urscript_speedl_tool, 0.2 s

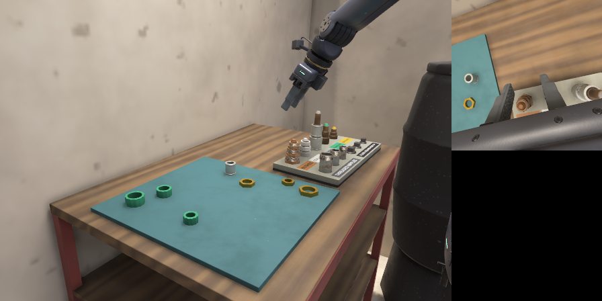R 181 171 900, -40 87 29, 59 0 81, 42. Base. Camera 1168, 0 32 95, 100 0 0

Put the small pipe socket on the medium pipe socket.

speedl(in_tool([0.027, -0.192, 0.106, 0.05, -0.01, -0.07]), a=5)
rq_move(157)
set_base([0.000, 0.000, 0.00])
